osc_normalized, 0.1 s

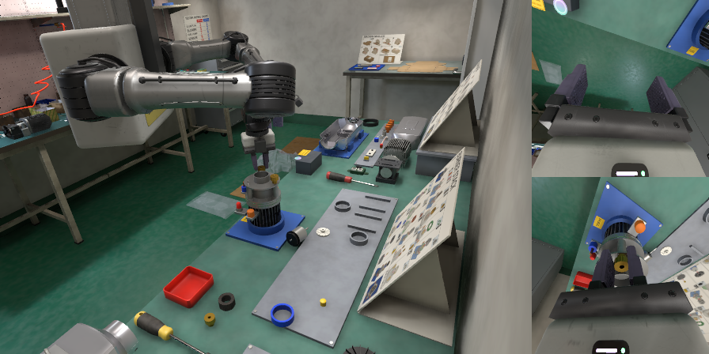R 359 30 192, 0 0 -100, 98 21 0, 23. L 400 250 232, 0 0 -100, -38 -92 0, 94. Base. Camera 430 -943 637, -5 89 -45, 100 2 -8

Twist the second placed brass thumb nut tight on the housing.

[0.013, -0.005, 0.000, -0.001, 0.004, -0.256, 0.99, 0.000, 0.000, 0.000, 0.000, 0.000, 0.000, -1.00, 0.000, 0.000, 0.000]
